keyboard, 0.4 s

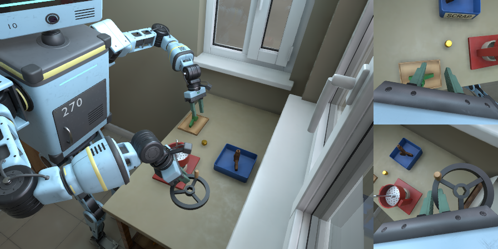R 5 641 494, 50 85 17, 32 1 -95, 13. L 73 752 995, 18 93 -32, -70 -11 -70, 46. Base. Camera 877, 1 64 77, 100 -2 0

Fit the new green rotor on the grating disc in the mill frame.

R> x12 L> a13 r3 w17 i3 q15 l1
